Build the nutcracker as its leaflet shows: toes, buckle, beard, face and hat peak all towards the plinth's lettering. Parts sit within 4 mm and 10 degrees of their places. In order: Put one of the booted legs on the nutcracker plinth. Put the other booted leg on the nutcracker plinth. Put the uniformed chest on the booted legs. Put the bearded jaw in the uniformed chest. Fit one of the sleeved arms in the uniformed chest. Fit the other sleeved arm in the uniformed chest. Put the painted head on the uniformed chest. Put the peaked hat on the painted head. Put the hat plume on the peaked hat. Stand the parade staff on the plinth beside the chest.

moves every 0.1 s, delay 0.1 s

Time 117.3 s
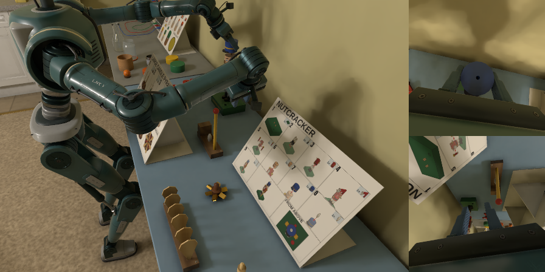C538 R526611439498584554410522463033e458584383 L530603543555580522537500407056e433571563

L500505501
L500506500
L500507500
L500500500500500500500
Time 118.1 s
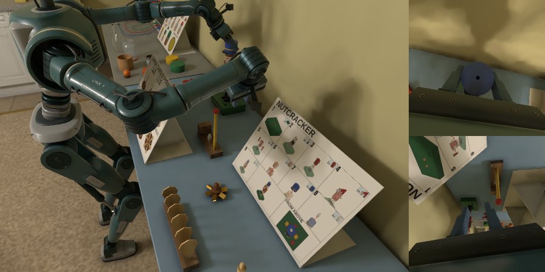C538 R526611439498584554410522463033e458584383 L530604543555580521537499407056e433572564

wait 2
L500502500
L500504500
L500507500
L500509500500500501500
L500500500500500501500
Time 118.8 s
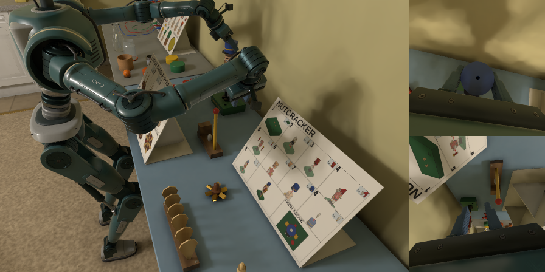C538 R525611439498584555410522463033e458584383 L530604543556580522537499407056e433572564

hold
hold
L500501500
hold
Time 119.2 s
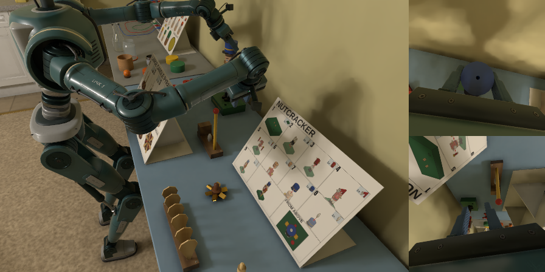C538 R526611439498584554410522463033e458584383 L530604543555580522537499407056e433572564

hold
L500500500
L501498500500500501500
L501496500
L501498499
L500502500
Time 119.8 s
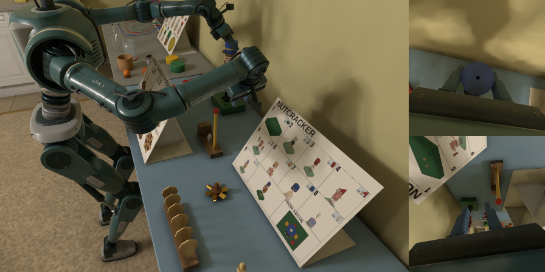C538 R526611439498584554410522463033e458584383 L530603543555581521537500407056e434571563

L500505500
L500505500
L500505500
L500506500
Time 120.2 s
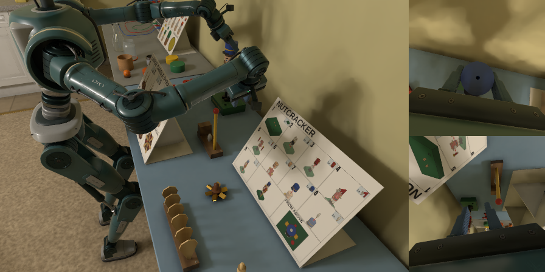C538 R526611439498584554410522463033e458584383 L530605543555581522537500407056e434572563

L500506500
L500505500
L500503500
hold
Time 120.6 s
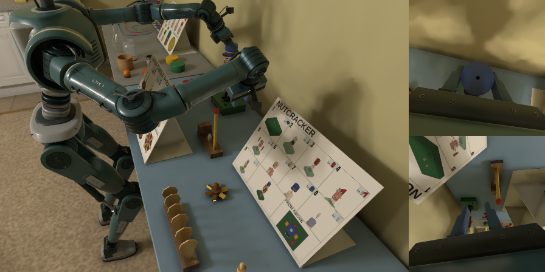C538 R526611439498584554410522463033e458584383 L530607543555581522537500407056e434573563

hold
L500501500500500500513
hold
hold
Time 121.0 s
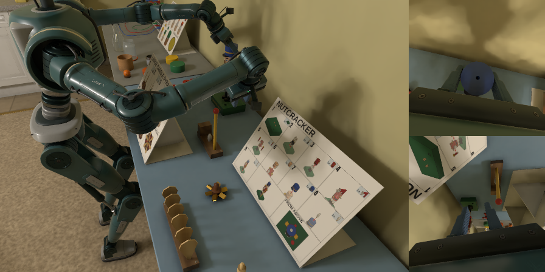C538 R526611439498584554410522463033e458584383 L530607543555581522537500407061e433574563

hold
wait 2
L496495499
L492490498
L487483497500501501500
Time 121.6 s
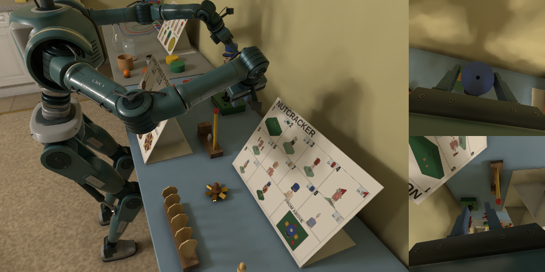C538 R526611439498584554410522463033e458584383 L530607543555581522537500407069e433573564

L483479496500502503500
L479479501500503507500
L475483508500505511469
L473486514500506515500
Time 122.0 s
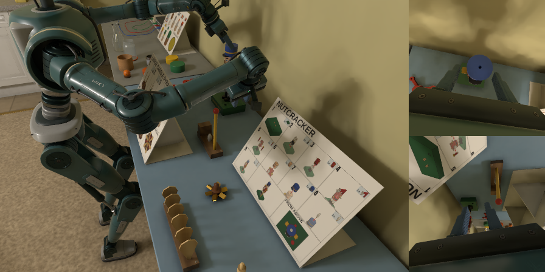C538 R526611439498584555410522463033e458584383 L523599542552583520534502406069e432569568

L472488516501508517500
L471488518502508518500
L470488518502508518500
L470488519503508518500
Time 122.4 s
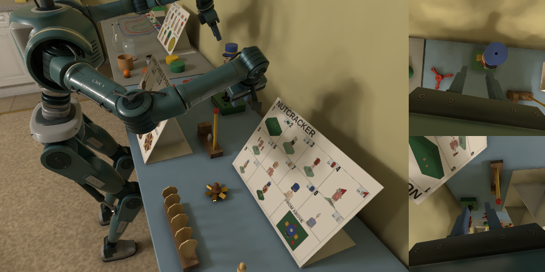C538 R526611439498584555410522463033e458584383 L511593548534593517522509403037e429564572

L471488519504508518500
L471488519505508518500e497483500
L471488519506508518500e493479501
L474488518505507516500e492479501
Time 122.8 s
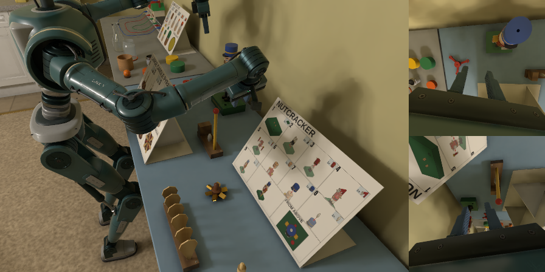C538 R526611439498584554410522463033e458584383 L498588556511598519507518402038e427559573

L479490515504506512500e495483501
L488494509503503507500e497490500
hold
hold
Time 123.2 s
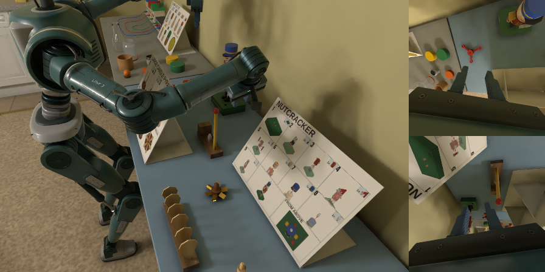C538 R526611439498584554410522463033e458584383 L490584562496597524494524403038e425552574

L500500499500500500500
hold
B500500499
B498500492
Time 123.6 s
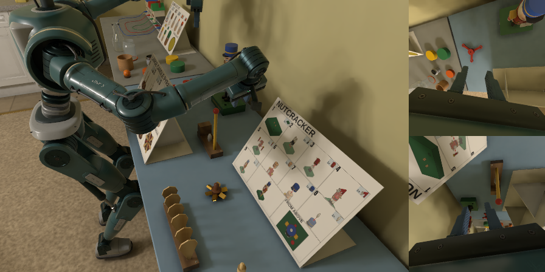C538 R526611439498584554410522463033e458584383 L489584562496597525494524403038e425552574

B494501478
B489501461
B485502447
B482502437
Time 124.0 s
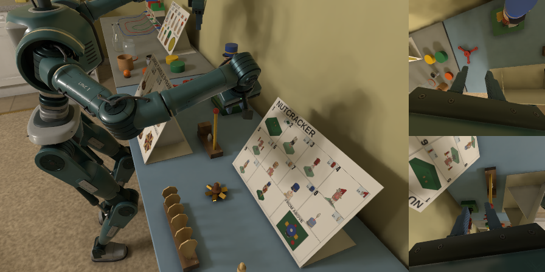C538 R519611426503584554407522470033e450584377 L493584551497597525486524404038e428552570

B480502431
B480502428
B481503431
B483503437
